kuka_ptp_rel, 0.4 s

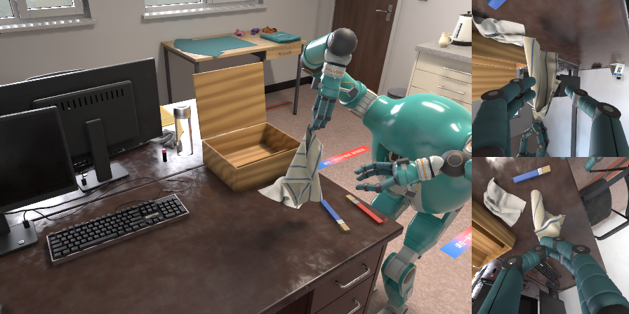R joints 156 47 -81 70 109 -105 -1, 550 -47 367, 25 0 -97, 48 87 12, 0, tips 0 -3 143, 12 -7 142, -12 4 146. L joints 103 98 -57 143 -116 30 137, 479 89 231, 59 -70 -41, 77 64 1, 46, tips 0 32 146, 12 -31 147, -12 -31 147. Torso joints 323. Base. Camera 1256 599 810, -48 -72 -51, -83 55 1

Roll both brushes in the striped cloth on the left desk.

L: PTP_REL {A1 4.19, A2 -2.78, A3 -2.26, A4 -9.95, A5 26.29, A6 -1.53, A7 -28.94}
L: GRIP(42.2)
L: SET_thumb({thumb_x 0.0, thumb_y -3.2, thumb_z -0.6})
L: SET_index({index_x 0.0, index_y 2.9, index_z -0.6})
L: SET_middle({middle_x 0.0, middle_y 2.3, middle_z -0.7})
